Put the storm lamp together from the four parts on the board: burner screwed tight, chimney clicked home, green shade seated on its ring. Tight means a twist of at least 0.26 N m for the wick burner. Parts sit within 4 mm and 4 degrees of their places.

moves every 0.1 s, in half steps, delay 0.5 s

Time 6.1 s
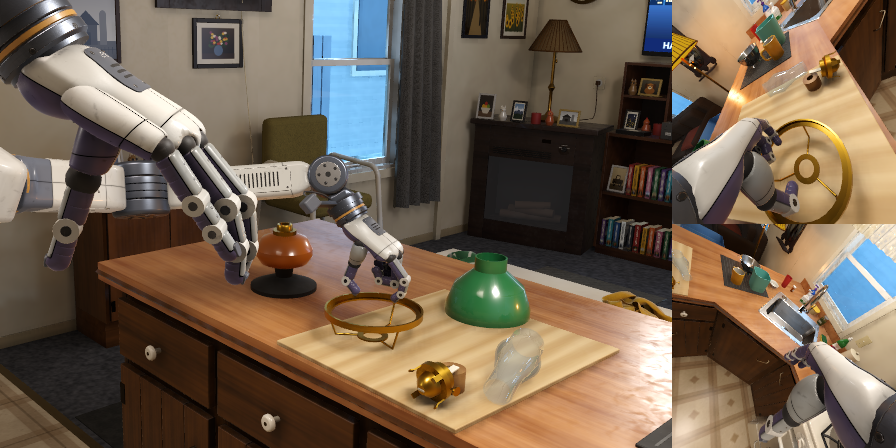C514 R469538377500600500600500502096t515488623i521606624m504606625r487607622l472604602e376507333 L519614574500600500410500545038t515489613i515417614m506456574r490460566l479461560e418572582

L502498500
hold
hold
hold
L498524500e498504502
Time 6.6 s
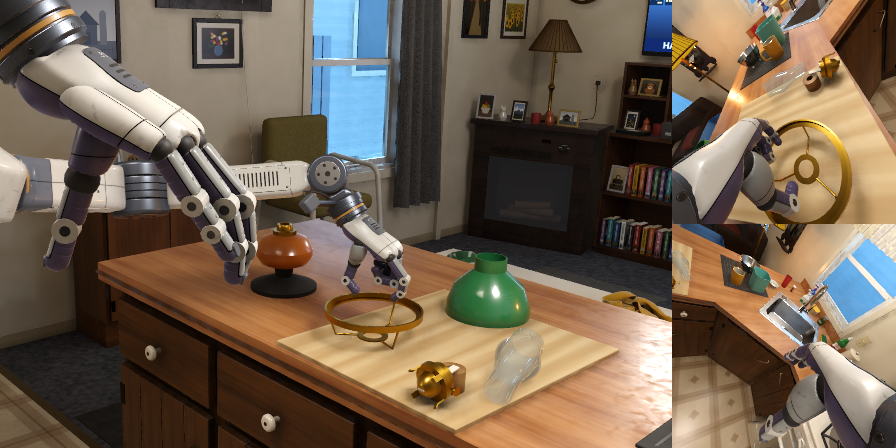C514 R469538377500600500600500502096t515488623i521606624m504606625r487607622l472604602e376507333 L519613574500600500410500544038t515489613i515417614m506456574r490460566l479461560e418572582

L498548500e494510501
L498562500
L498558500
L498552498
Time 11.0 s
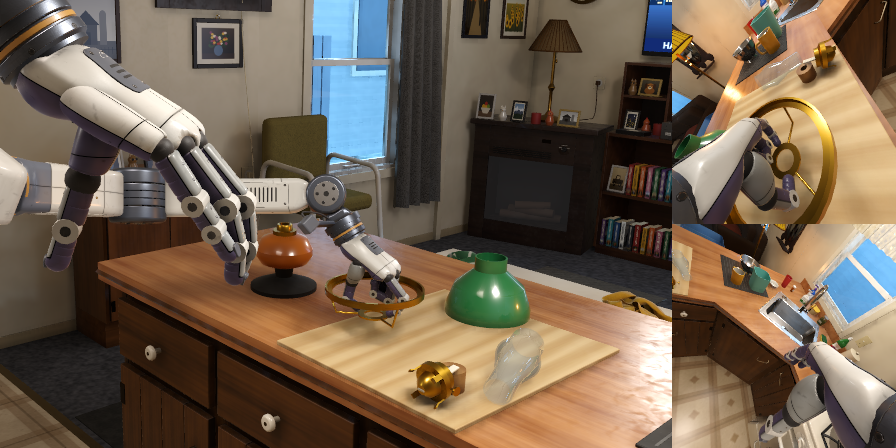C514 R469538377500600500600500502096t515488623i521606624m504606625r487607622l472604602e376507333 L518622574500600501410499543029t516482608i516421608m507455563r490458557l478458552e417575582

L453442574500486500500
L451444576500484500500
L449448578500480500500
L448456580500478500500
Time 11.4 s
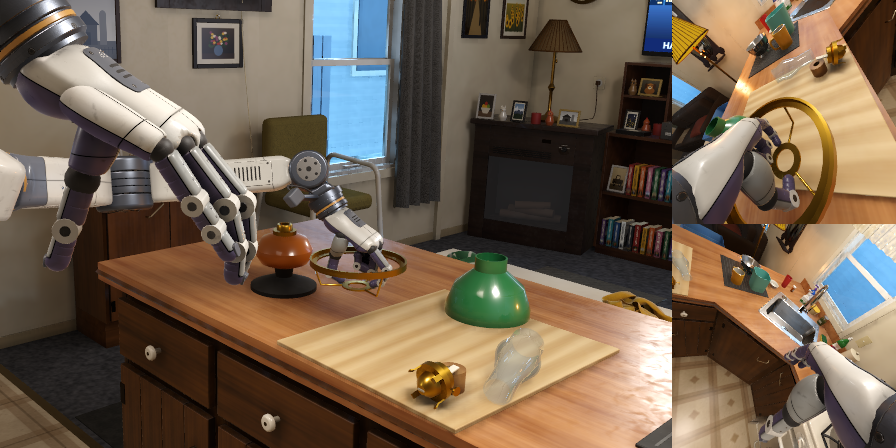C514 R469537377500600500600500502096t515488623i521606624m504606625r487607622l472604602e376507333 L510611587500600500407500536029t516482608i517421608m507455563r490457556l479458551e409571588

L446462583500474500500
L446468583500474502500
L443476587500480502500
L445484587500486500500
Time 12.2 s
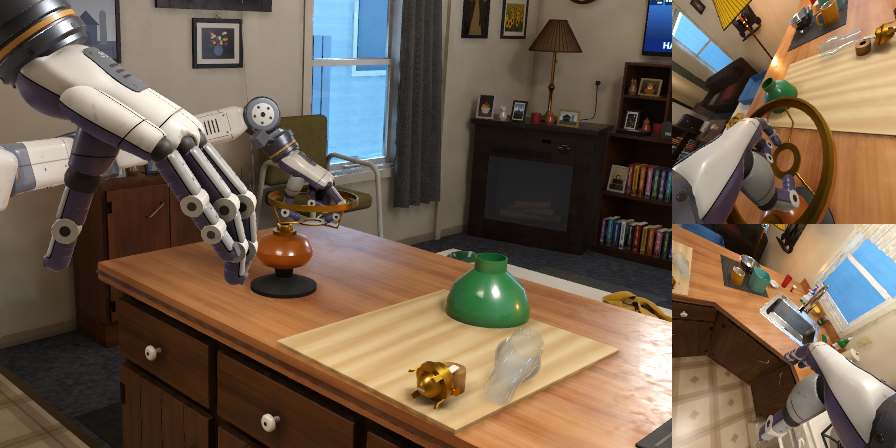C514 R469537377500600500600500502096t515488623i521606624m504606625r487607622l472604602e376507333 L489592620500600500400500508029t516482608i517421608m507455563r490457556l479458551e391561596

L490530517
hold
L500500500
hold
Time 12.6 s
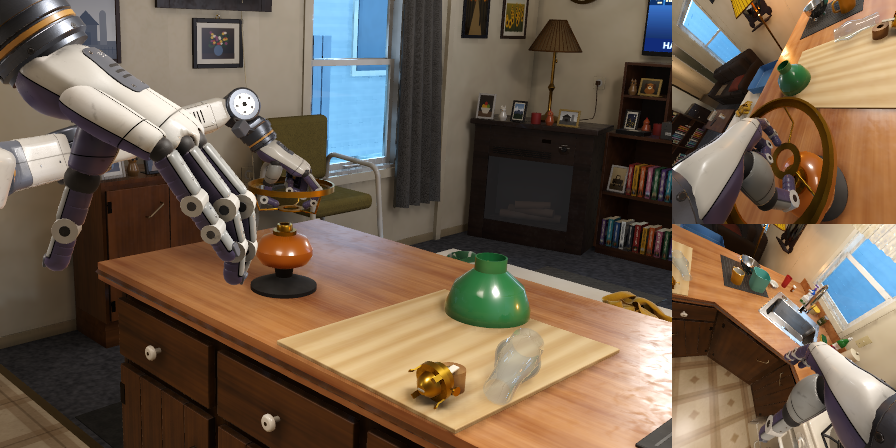C514 R469537377500600500600500502096t515488623i521606624m504606625r487607622l472604602e376507333 L478591637500600499400500503029t516482608i517421608m507455563r490457556l479458551e387560597

hold
L500506500502500500500
L500512500504500501500
L500516500
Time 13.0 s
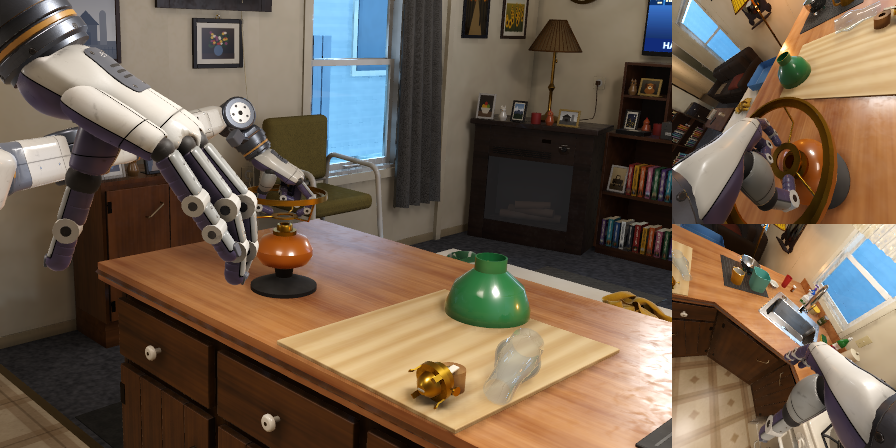C514 R469538377500600500600500502096t515488623i521606624m504606625r487607622l472604602e376507333 L476596641500600500400500504029t516482608i517421608m507455563r490457556l479458551e387560598

L500518500
L500524500t503484494i501518494m500500499
L500526500
L500516500
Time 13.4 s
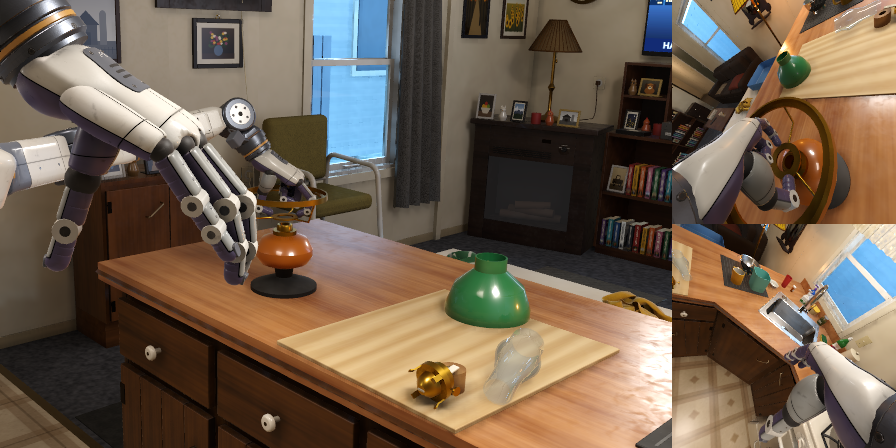C514 R469538377500600500600500502096t515488623i521606624m504606625r487607622l472604602e376507333 L476597641500600501400500504029t516482608i517421608m507455563r490457556l479458551e386560598

L500506498
hold
hold
hold
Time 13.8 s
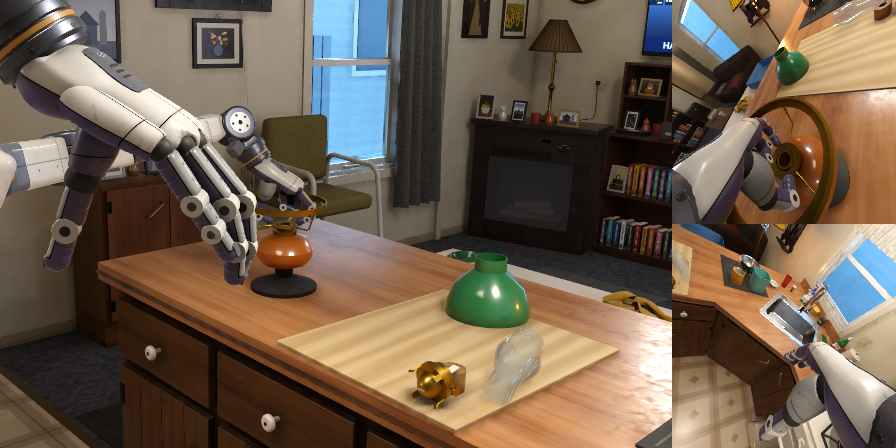C514 R469538377500600500600500502096t515488623i521606624m504606625r487607622l472604602e376507333 L475602641499600502400499504029t517482608i516421608m507455563r490457556l479458551e385561598

L500500500t500492498i501510498
Lt500499500i500501500
Lt500502501i500498504
Lt499504503i499495507
L500500500t500505504i500497506
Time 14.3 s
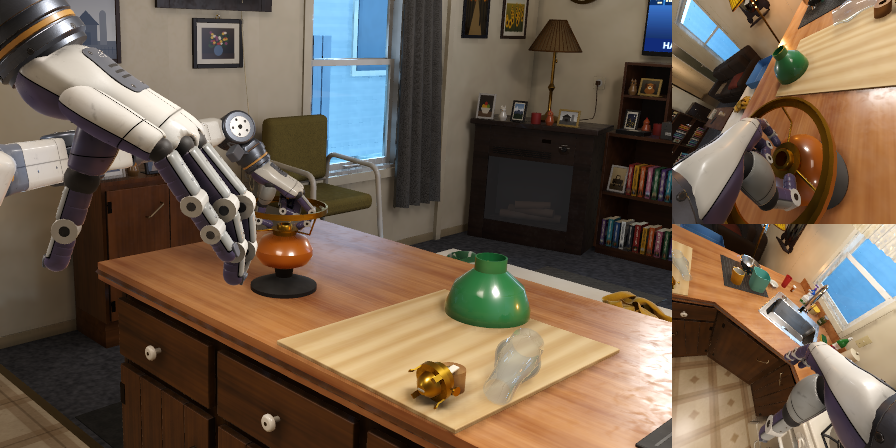C514 R469538377500600500600500502096t515488623i521606624m504606625r487607622l472604602e376507333 L476603640500600502400500503029t518482608i516421608m507455563r490457556l479458551e385562598

Lt500504503i500497504
Lt499503503i500500499m500501505r500502503l500502502
Lm499501506r500501503l500502505
Lm499500506r500502507l500501504
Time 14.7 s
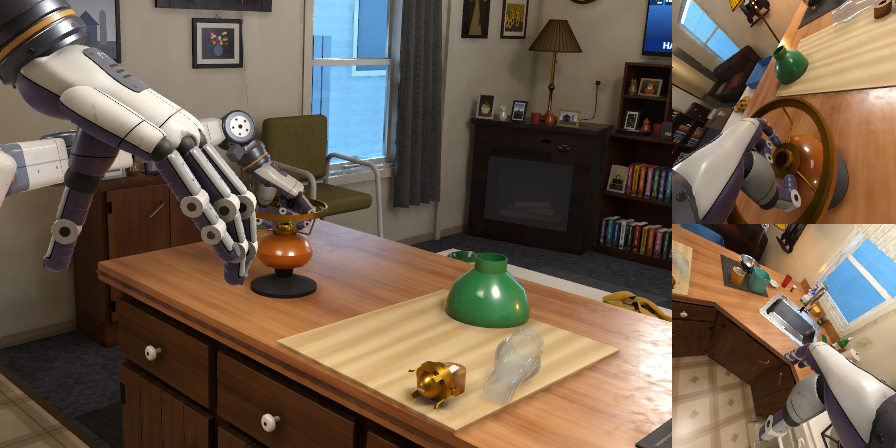C514 R469538377500600500600500502096t515488623i521606624m504606625r487607622l472604602e376507333 L476603640500600502400500503031t517483608i515420611m507455563r490457556l479458551e385562598

Lt499501500m500500506l500501502
Lm500500505r500500504l500500502e502510498
Lm500501504r500500502e503520496
Lr500500502
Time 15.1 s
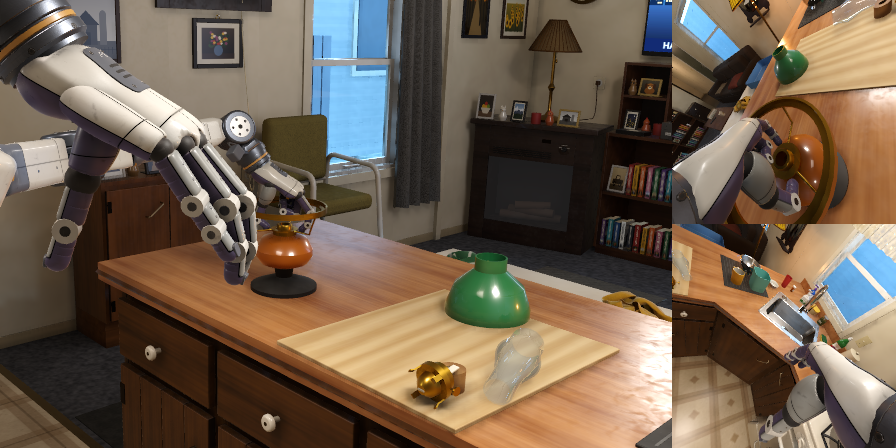C514 R469538377500600500600500502096t515488623i521606624m504606625r487607622l472604602e376507333 L476603640499600502400499503037t516488613i515417615m507456565r490458558l478459552e385562598

L500500500t500500501i500499502m500500501l500500502e505518497
L500478500t500505508i500491511e507514495
L500450498t499509511e515504496
L501422496t500507508l501501501
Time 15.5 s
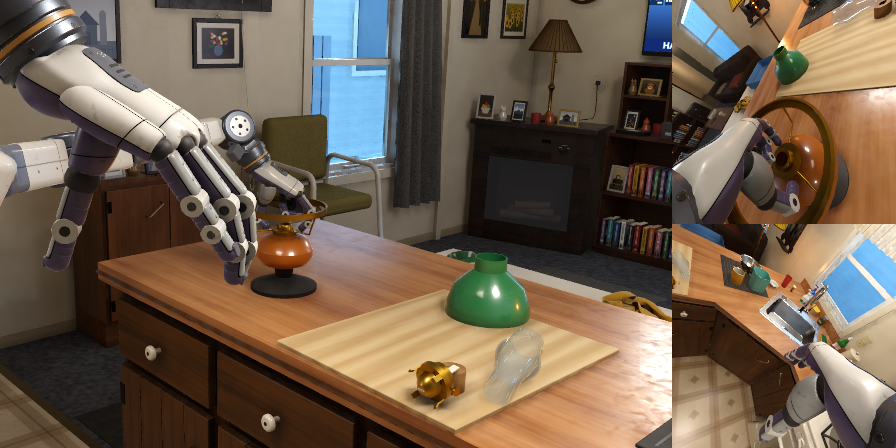C514 R469538377500600500600500502096t515488623i521606624m504606625r487607622l472604602e376507333 L476603640500600501400500504038t515489613i515417614m506456573r490459564l478460556e385562598

L503408494500498498500t502503503
L507418477497490495500t503501501
L517438454491478489500
L521460438486470486500t498501500
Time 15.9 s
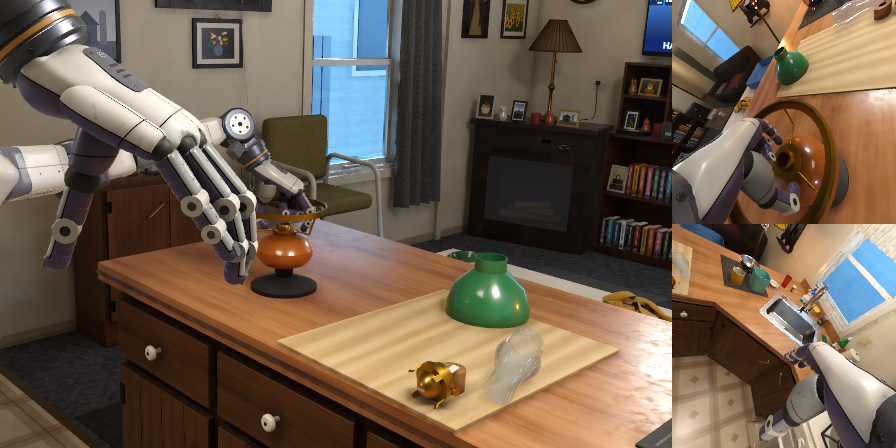C514 R469537377500600500600500502096t515488623i521606624m504606625r487607622l472604602e376507333 L476600640500600501400500503045t515493619i515410622m506456574r490459565l478460558e386566597

L524472433484468484500
L524476431484468482500
L524478429484466482500
L524478429482466481500
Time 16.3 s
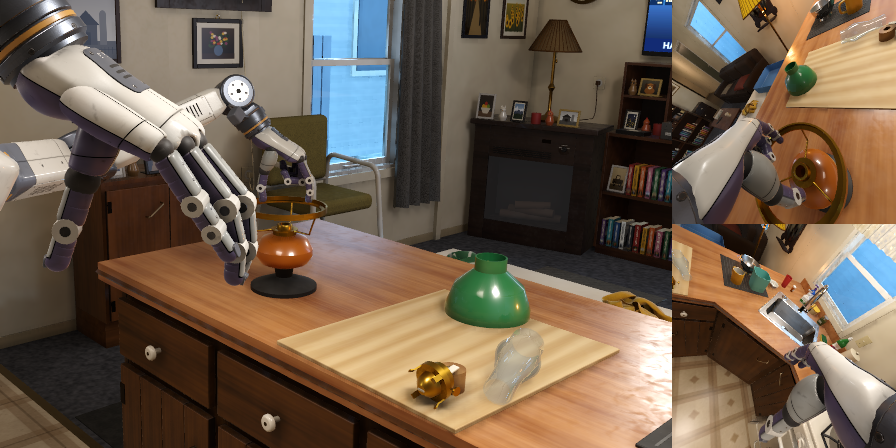C514 R469538377500600500600500502096t515488623i521606624m504606625r487607622l472604602e376507333 L477583637502600500400502499051t517498625i515408625m506456574r490459566l479461559e389563597

L524478429482468481500
L524478429482468483500
L524480429484468484500
L526478429484466484500
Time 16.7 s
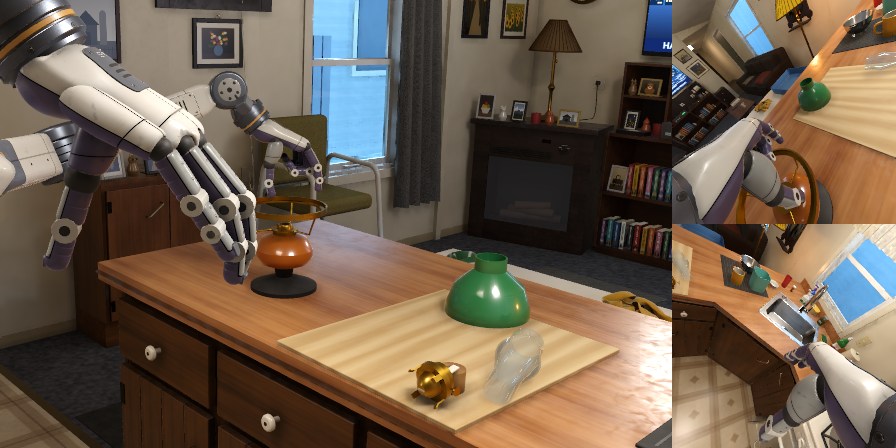C514 R469537377500600500600500502096t515488623i521606624m504606625r487607622l472604602e376507333 L482577623515599492404512475052t515499625i515408625m506456574r490459566l479461559e379560599

L526480429484466484500
L526478431484466484500
L524480429484468484500
L524480429484468482500e550530491
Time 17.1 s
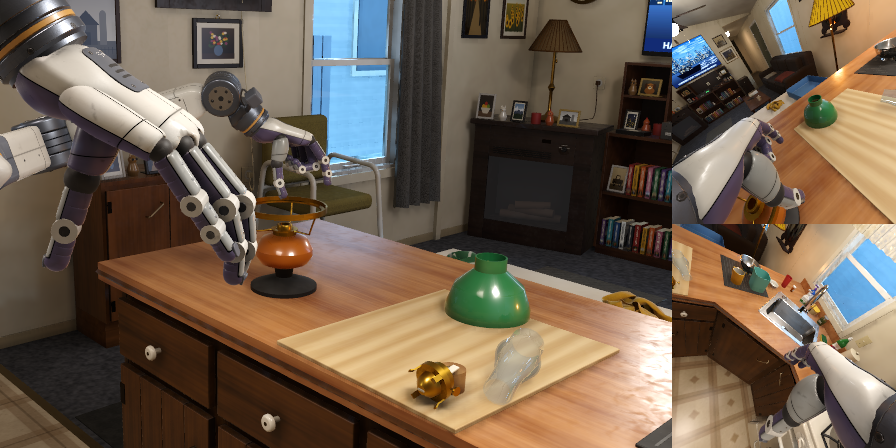C514 R469537377500600500600500502096t515488623i521606624m504606625r487607622l472604602e376507333 L487572608529595486414519452052t515499625i515408625m506456574r490459566l479461559e373556600

L524480429484468482500
L526482427484466484500
L526488427484466484500
L526498427484468484500
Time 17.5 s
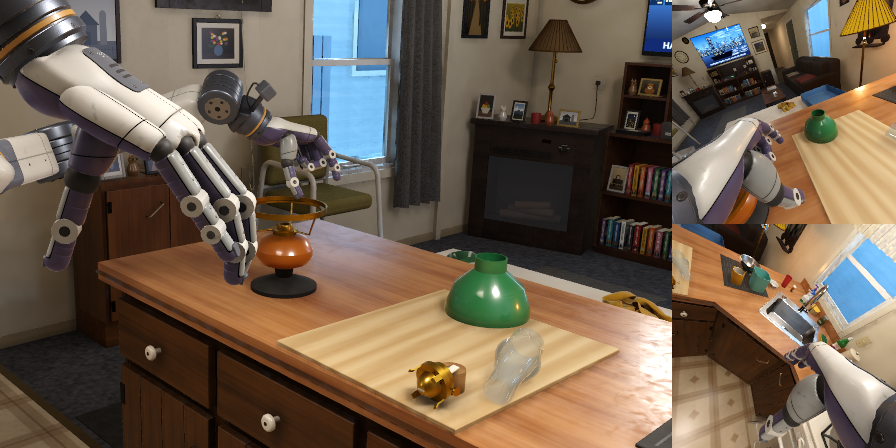C514 R469538377500600500600500502096t515488623i521606624m504606625r487607622l472604602e376507333 L493568593544589485431522431052t515499625i515408625m506456574r490459566l479461559e377560599

L526508427484468484500
L524516427484466484500
L524522427484466484500e580534449
L526530427486468484500
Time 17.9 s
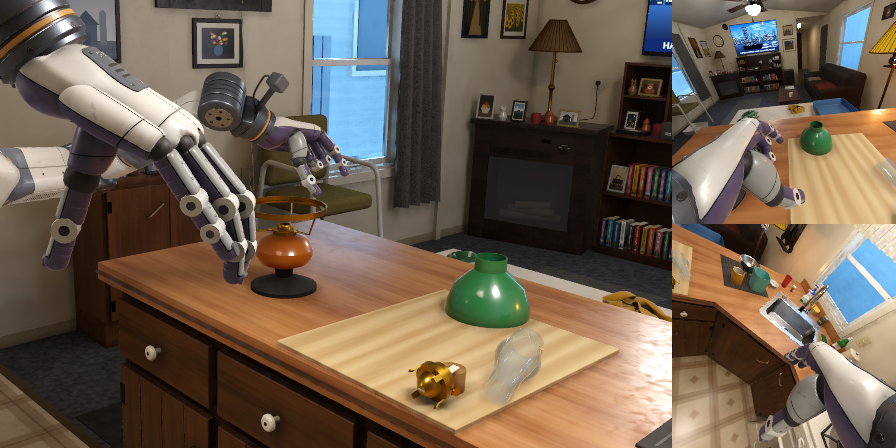C514 R469537377500600500600500502096t515488623i521606624m504606625r487607622l472604602e376507333 L499564578558581488452521415052t515499625i515408625m506456574r490459566l479461559e389567596

L526540427486468484500
L527550425484468484500
L527558425484466484500
L527566425486466484500
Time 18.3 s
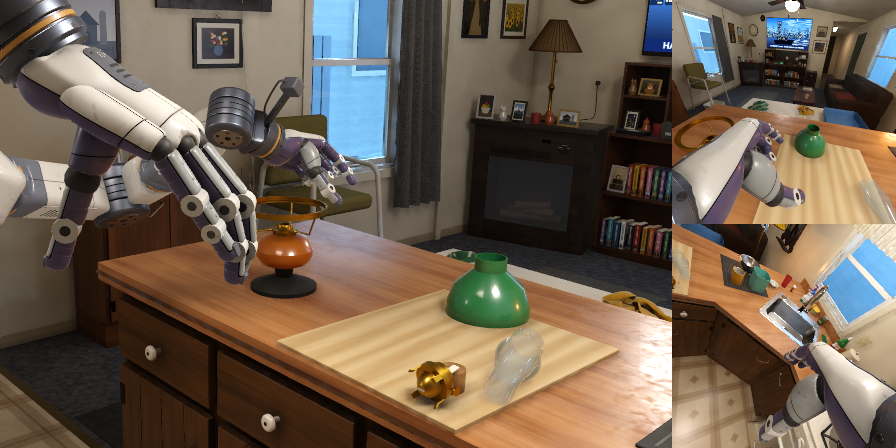C514 R469537377500600500600500502096t515488623i521606624m504606625r487607622l472604602e376507333 L504565565568573493473516405052t515499625i515408625m506456574r490459566l479461559e406576588

L527572425486468484500
L527578425484468482500e533586379
L527580425484466482500e521594364
L527584425484466484500e512582358
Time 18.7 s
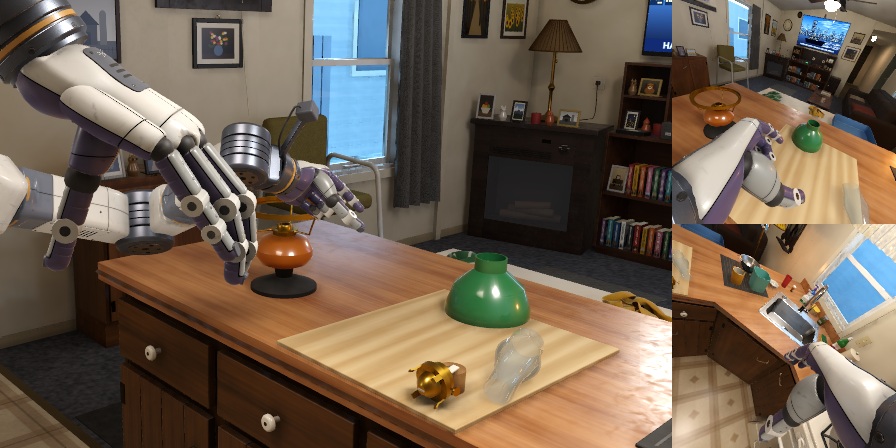C514 R469537377500600500600500502096t515488623i521606624m504606625r487607622l472604602e376507333 L510573549578563504501505400052t515499625i515408625m506456574r490459566l479461559e421584575

L527582425486466484500e510554370
L527584425486466484500
L526580427486468484500
L526572431486470484500
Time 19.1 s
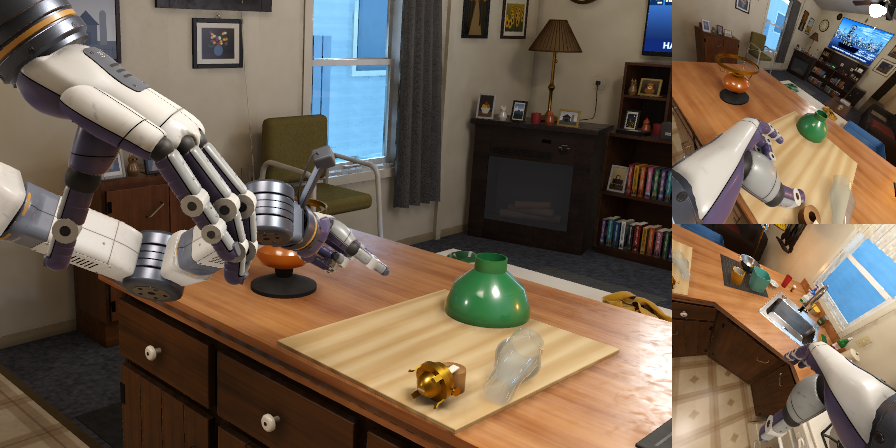C514 R469537377500600500600500502096t515488623i521606624m504606625r487607622l472604602e376507333 L516588534582554516524493403052t515499624i515408625m506456574r490459566l479461559e431597555

L523568437486474486500
L516546456491482491500
L507520481497492495500
hold
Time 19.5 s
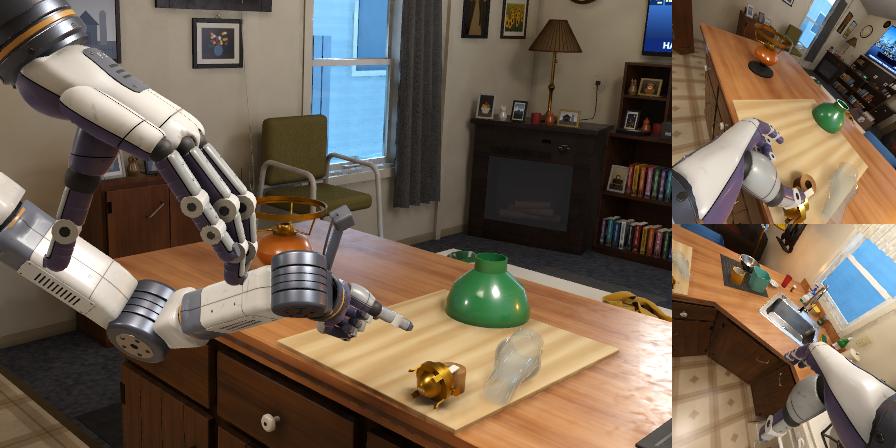C514 R469538377500600500600500502096t515488623i521606624m504606625r487607622l472604602e376507333 L521604519582547532545480413052t515499624i515408625m506456574r490459566l479461559e433609528

L499500504498500500500
hold
hold
L500500498t500502500i501497501m500500505
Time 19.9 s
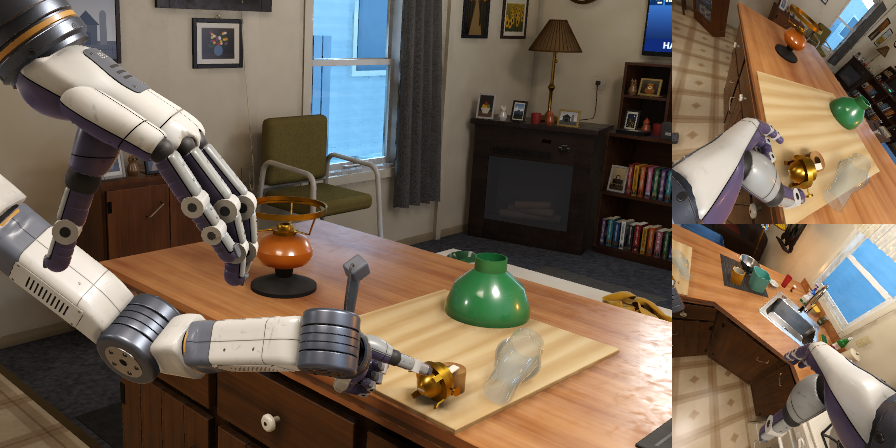C514 R469538377500600500600500502096t515488623i521606624m504606625r487607622l472604602e376507333 L525616508580543542556469423052t515499624i515408625m506456574r490459566l479461559e435609510

Lt500506500i504493501m499497523
Lt500510499i506489499m498475543
Lt500511499i507491499m500443543
Li505494499m501443525
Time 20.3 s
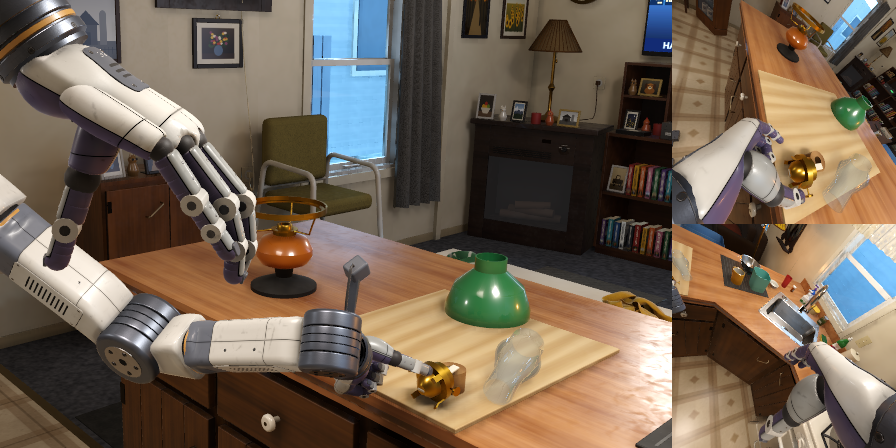C514 R469537377500600500600500502096t515488623i521606624m504606625r487607622l472604602e376507333 L525616509580543541556468424052t515499624i515408625m506456574r490459566l479461559e435608510

Lm502467505
Lm501487499
hold
hold
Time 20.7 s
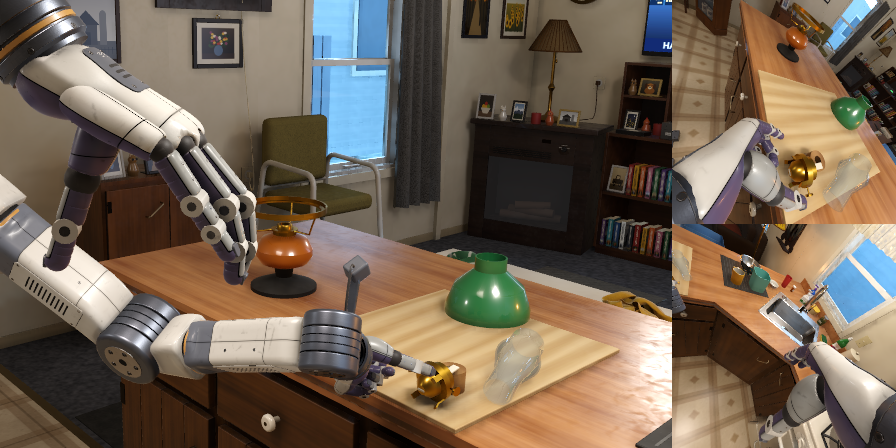C514 R469537377500600500600500502096t515488623i521606624m504606625r487607622l472604602e376507333 L525616508580543541556468424071t515507624i520398625m504443611r490459566l479461559e435608510

hold
hold
hold
hold
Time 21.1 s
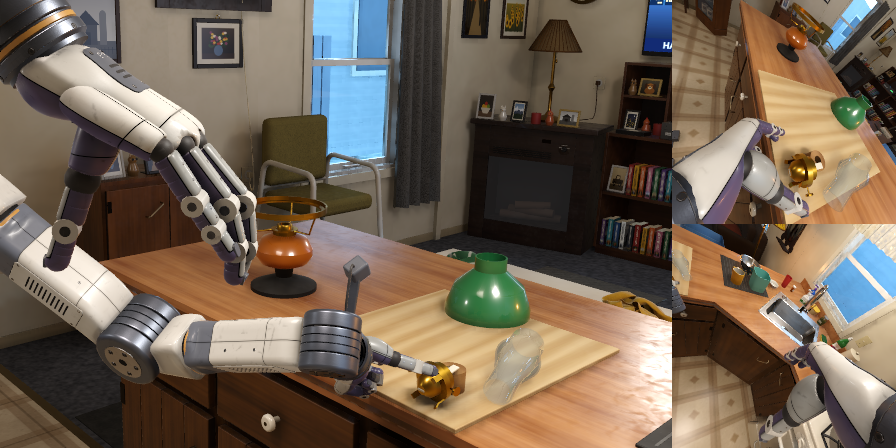C514 R469538377500600500600500502096t515488623i521606624m504606625r487607622l472604602e376507333 L525616508580543541556468424096t515512623i524395625m506396625r490459566l479461559e435608510

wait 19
L511508508t500492502i500505501m500505500
L522514513t500490502i500512501m500512500e500498488
L528516516t500491501m500512500e501496482
L528516514t500495500m500505500e501494480
L526514514500500498500t500496500m500503500e503492482
L525512512t500496501m500503500e503492482
L525510512t500488501i500504500m500508500r500500498l500499498e504490482
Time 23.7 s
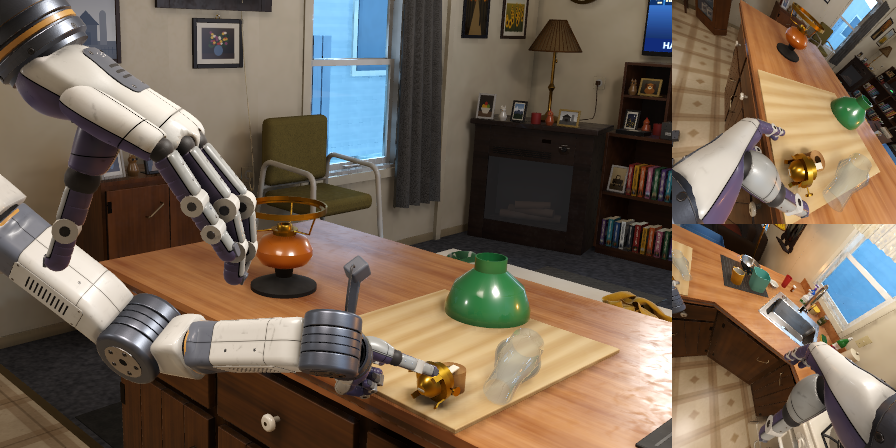C514 R469537377500600500600500502096t515488623i521606624m504606625r487607622l472604602e376507333 L526617509580543541556468424096t515510623i524397625m506395625r490459566l479461559e435608510

L523510511t500496500i500501500m500502500r500501500l500499500e504490482
L513508506t500491500i500504500m500504500r500500498l500500499e502494488
Lt500506499i500498500m500496500r500500501l500500501e499498496
L500500502
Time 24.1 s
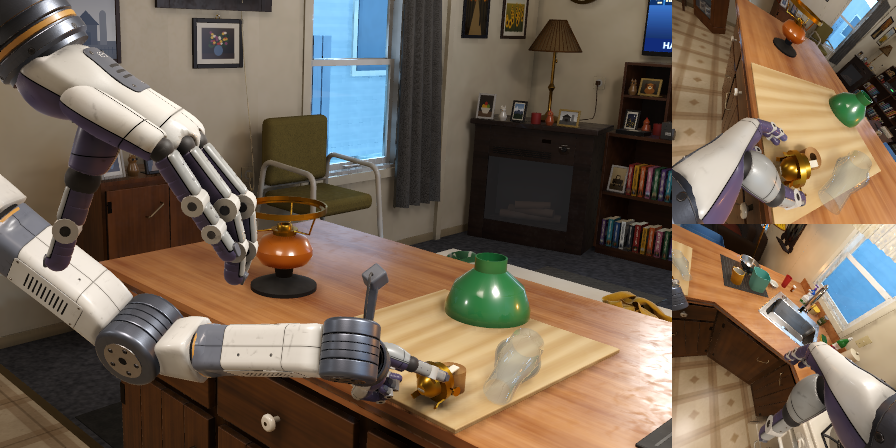C514 R469538377500600500600500502096t515488623i521606624m504606625r487607622l472604602e376507333 L532620512580543541556468424079t515501624i524407626m506406625r490459566l479461559e436607506

Ll500500501
hold
hold
Lt500495500i500503500m500505500
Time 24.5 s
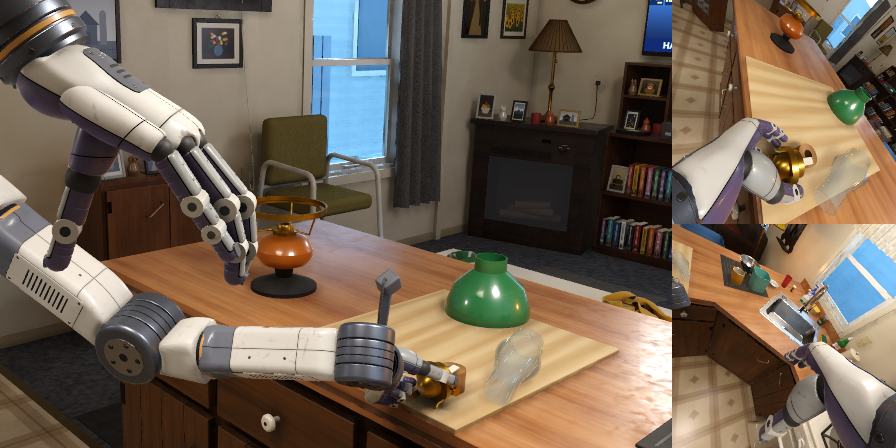C514 R469538377500600500600500502096t515488623i521606624m504606625r487607622l472604602e376507333 L536622514581542541556468424067t515492625i524410626m506411625r490460565l479460558e437605502

hold
Lt500495500i500503500m500505500
Lt500495500i500503500m500505500
Li500503500m500505500
Lt500496500i500504500m500505500
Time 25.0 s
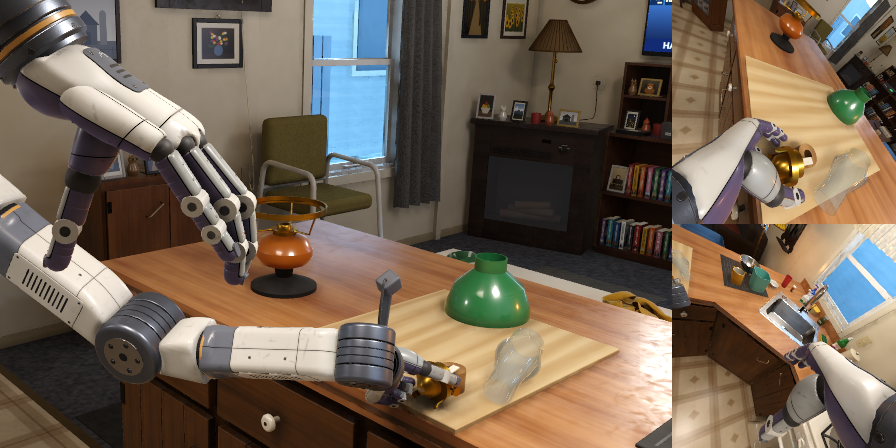C514 R469538377500600500600500502096t515488623i521606624m504606625r487607622l472604602e376507333 L536622514581542541556468424075t515498624i524408626m506408625r490460566l479461559e437605502

Lt500496500m500505500
Lt500501500i500504500m500505500
Lt500501500i500504500m501500500
Li500504500m500499500
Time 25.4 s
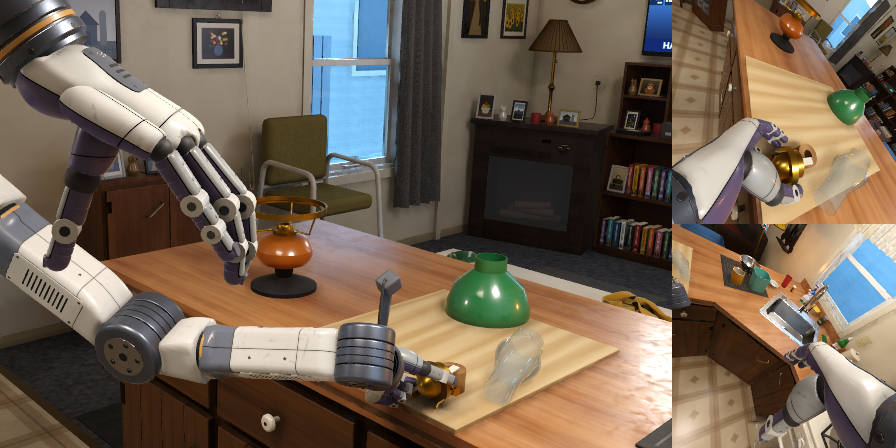C514 R469538377500600500600500502096t515488623i521606624m504606625r487607622l472604602e376507333 L536622514581542541556468424065t515492624i523412626m506414625r490460566l479461559e437605502

Li500504500
Li500505500
Li500505500
Lt500498500i500501500m500501500
Lt501487499i500504499m500506499r500500499l500500499
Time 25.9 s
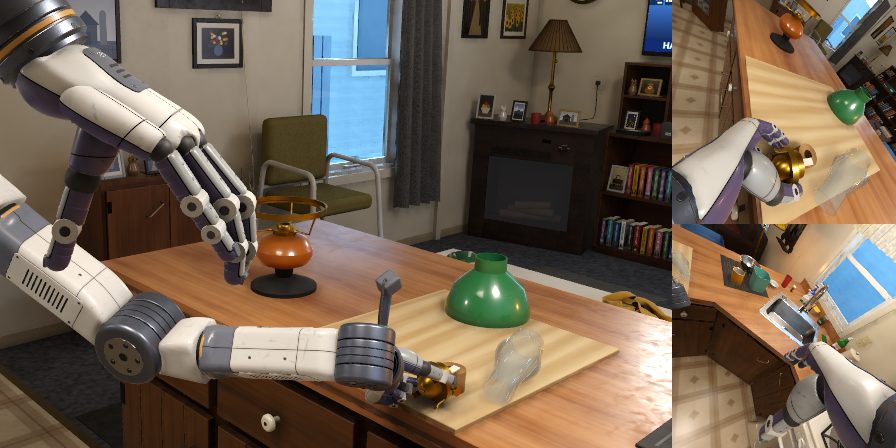C514 R469538377500600500600500502096t515488623i521606624m504606625r487607622l472604602e376507333 L536622514581542541556468424058t515491624i523417626m506419626r490460566l478461559e437605502

Lt502476497i499510498m500511497r500500497l500500497
L500496500t502470494i499514497m500514496l501500497
L500480500t501471495m500513497r500500497
L500462500t502470494i498516497m500515497r500500497l501499498e510488518
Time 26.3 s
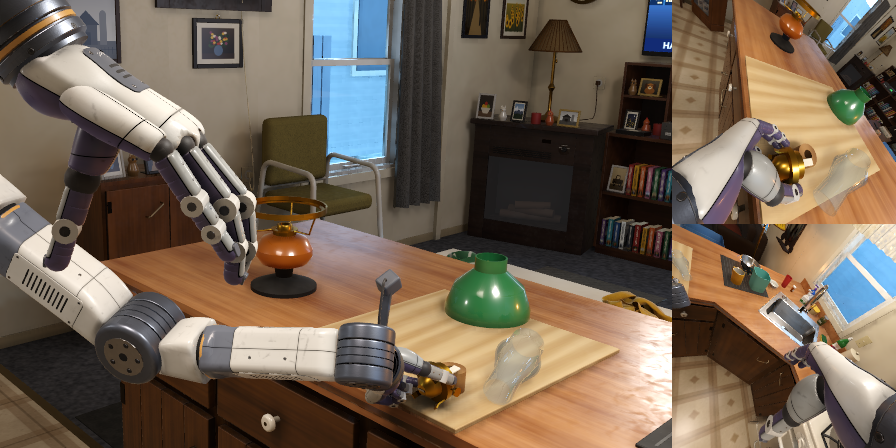C514 R469538377500600500600500502096t515488623i521606624m504606625r487607622l472604602e376507333 L536622514581542541556468424057t515491624i524421626m506418626r490460566l478461559e437605502

L500452500l500499498e514482526
L500452500r499500497l500500498e515482524
L500470500l500500498e510488514
Lr500499497l500499498
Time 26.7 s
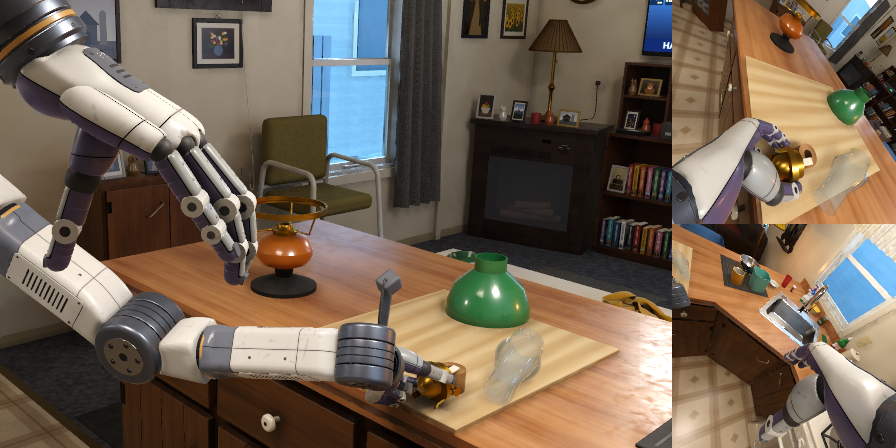C514 R469538377500600500600500502096t515488623i521606624m504606625r487607622l472604602e376507333 L536622514581542541556468424052t515488624i524422625m506420625r491460563l479461557e437605502

hold
hold
L497492520503508508500r499499499l500499498e500504526
L496484542505514519500e499504550
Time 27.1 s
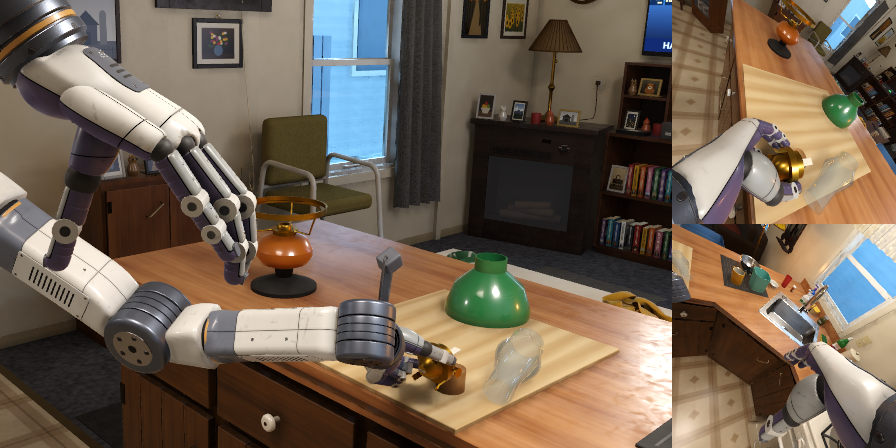C514 R469538377500600500600500502096t515488623i521606624m504606625r487607622l472604602e376507333 L536613514581542541556468424052t515488624i524423625m506420625r490460560l479460554e439602506

L493478564509520525500
L492476570510522530500r500499499
L492474572512524530500
L494472570512524530500
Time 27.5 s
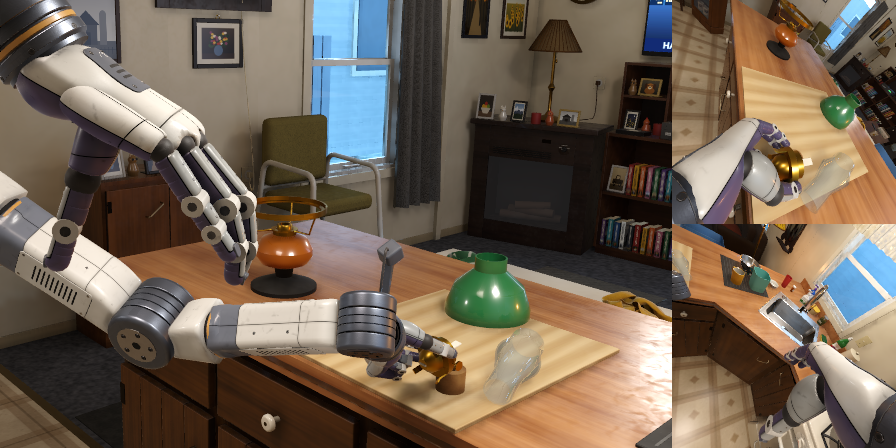C514 R469538377500600500600500502096t515488623i521606624m504606625r487607622l472604602e376507333 L536612514581543541556468423052t515488624i524423625m506420625r490459557l479459552e440601507

L494472572512522530500
L494472570512522530500
L494474572512522532500
L494474572512524532500e495478564
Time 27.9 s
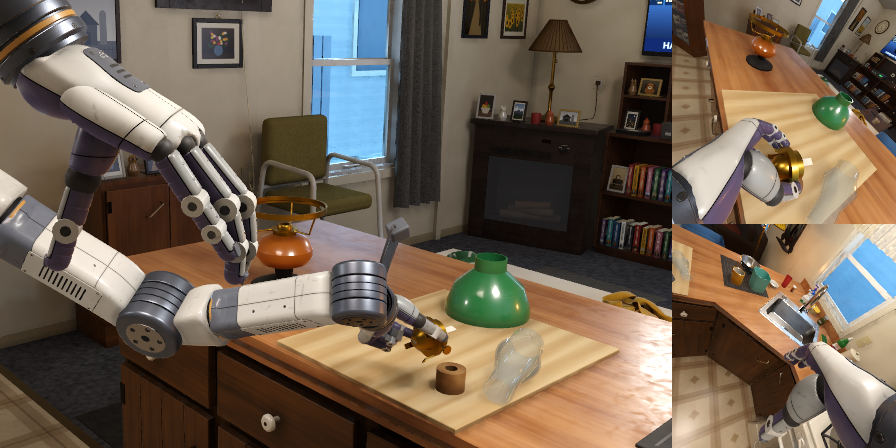C514 R469538377500600500600500502096t515488623i521606624m504606625r487607622l472604602e376507333 L534608527577555533549483414052t515488624i524423625m506420625r490458556l478458551e439603518

L494474570512522530500e493476564
L493474568512522530500
L489476565510522530500
L487474565510524530500
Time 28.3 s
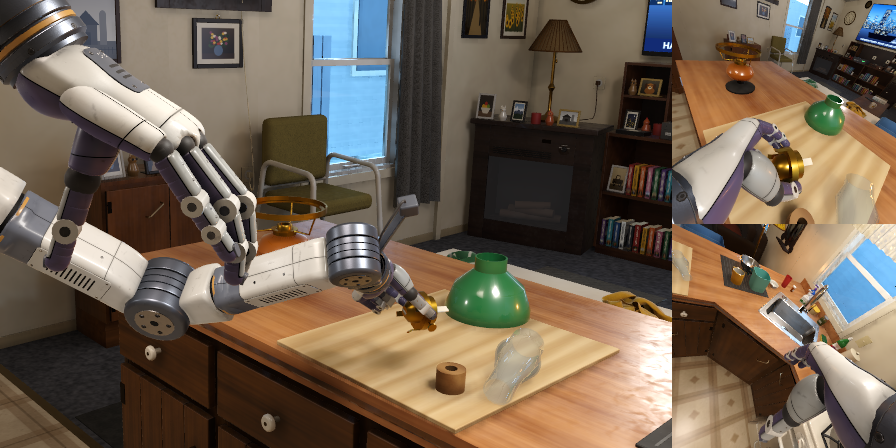C514 R469538377500600500600500502096t515488623i521606624m504606625r487607622l472604602e376507333 L533603541568568526535500406052t515488624i524423625m506420625r490457556l478458550e438602531

L485474563512524530500
L483474560512524530500
L480476558512522530500
L476476555512522530500
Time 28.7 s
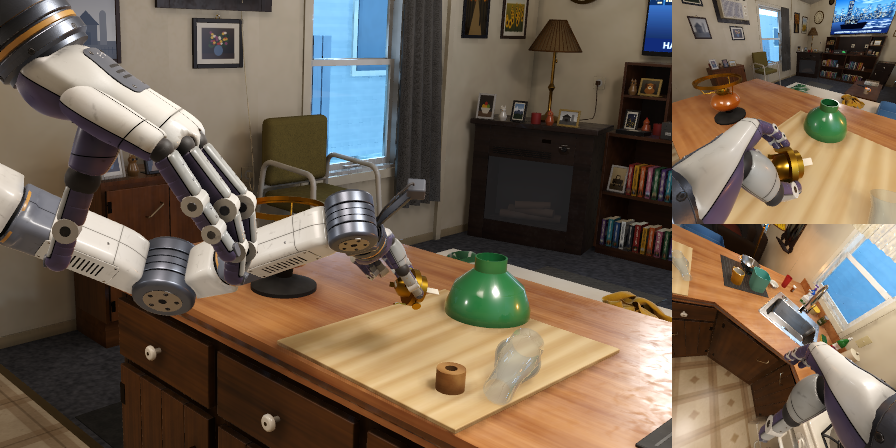C514 R469538377500600500600500502096t515488623i521606624m504606625r487607622l472604602e376507333 L531598555555580522518514403052t515488624i524423625m506420625r490457556l478458550e437597544

L474474555512522532500e481470548
L471474550512522532500
L467476550512522530500
L465476548510524530500
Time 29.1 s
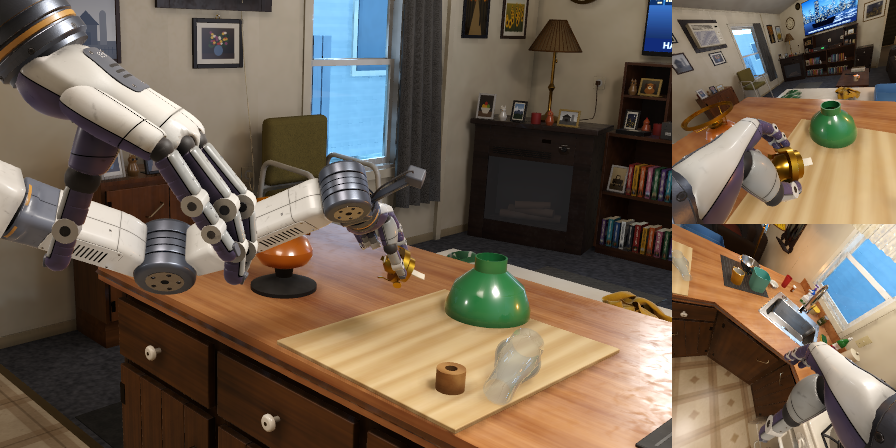C514 R469537377500600500600500502096t515488623i521606624m504606625r487607622l472604602e376507333 L527594568541589521498524403052t515488624i524423625m506420625r490457556l478458550e435592554

L465476546510524530500e474470545
L464476543512522530500e474464545
L462478543512522532500e472468541
L459478545512524532500e473478535
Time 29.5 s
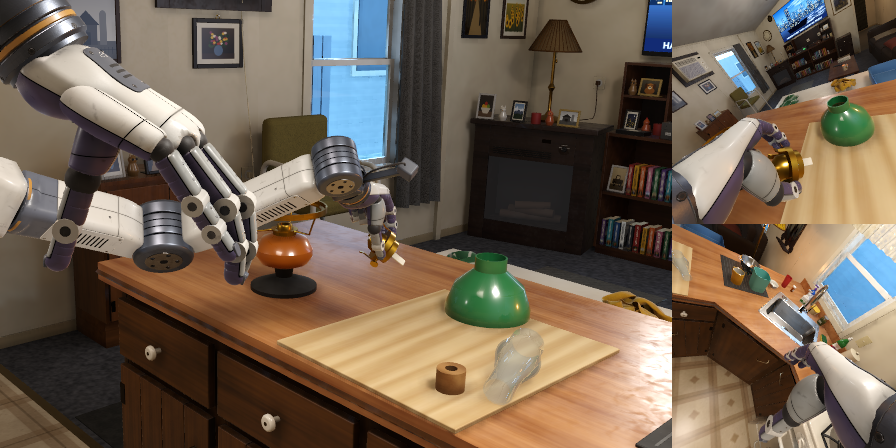C514 R469538377500600500600500502096t515488623i521606624m504606625r487607622l472604602e376507333 L521589579523594524476529407052t515488624i524423625m506420625r490457556l478458550e431587563

L462478543510524530500e473478533
L461478545510522530500
L460476543512522532500
L460478543512522532500
